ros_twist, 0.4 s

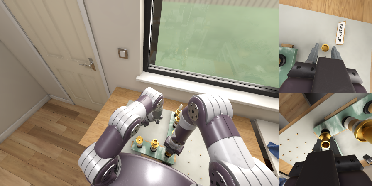R 280 -87 135, 0 0 -100, 33 94 0, 29. L 434 174 72, -1 60 -80, 100 0 -1, 44. Base. Camera 16 25 900, 64 22 -74, 32 -95 0

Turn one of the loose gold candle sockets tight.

right_twist: {linear: {x: 0.000, y: 0.001, z: 0.000}, angular: {x: 0.00, y: 0.00, z: 0.00}}
right_gripper: {position: 0.001}
left_twist: {linear: {x: -0.003, y: 0.019, z: 0.031}, angular: {x: -1.19, y: -0.12, z: 0.45}}
left_gripper: {position: 0.044}
cmd_vel: {linear: {x: 0.000, y: 0.000}, angular: {z: 0.000}}
